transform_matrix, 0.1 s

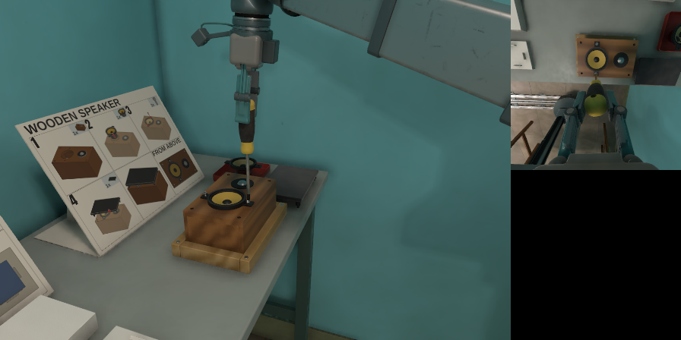R 702 -329 292, 8 1 -100, 8 -100 0, 32. Base. Camera 438 286 466, 34 -85 -40, -93 -37 -1
matrix: 0.993 0.085 0.081 0.702 0.085 -0.996 0.005 -0.329 0.081 0.001 -0.997 0.292; gripper: 0.032
base: 0.000 0.000 0.000

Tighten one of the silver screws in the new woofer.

matrix: 0.754 0.654 0.062 0.702 0.652 -0.757 0.052 -0.329 0.081 0.001 -0.997 0.292; gripper: 0.001
